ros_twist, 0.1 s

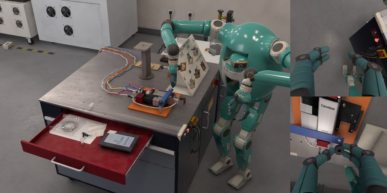R 456 -213 930, 0 1 -100, -72 -69 -1, 16, tips 0 -17 145, 12 17 146, -12 16 146. L 456 273 944, 37 1 -93, 0 -100 -1, 47, tips 0 33 146, 12 -32 146, -12 -31 146. Base. Camera 1721 1118 2002, -52 -67 -54, -78 63 -3

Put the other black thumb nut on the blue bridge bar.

right_twist: {linear: {x: 0.008, y: -0.022, z: -0.010}, angular: {x: 0.00, y: 0.00, z: 0.00}}
right_gripper: {position: 0.001}
right_thumb: {thumb_x: 0.000, thumb_y: 0.000, thumb_z: 0.000}
right_index: {index_x: 0.000, index_y: 0.000, index_z: 0.000}
right_middle: {middle_x: 0.000, middle_y: 0.000, middle_z: 0.000}
left_twist: {linear: {x: 0.000, y: 0.000, z: 0.000}, angular: {x: 0.00, y: 0.00, z: 0.00}}
left_gripper: {position: 0.047}
left_thumb: {thumb_x: 0.000, thumb_y: 0.000, thumb_z: 0.000}
left_index: {index_x: 0.000, index_y: 0.000, index_z: 0.000}
left_middle: {middle_x: 0.000, middle_y: 0.000, middle_z: 0.000}
cmd_vel: {linear: {x: 0.000, y: 0.000}, angular: {z: 0.00}}
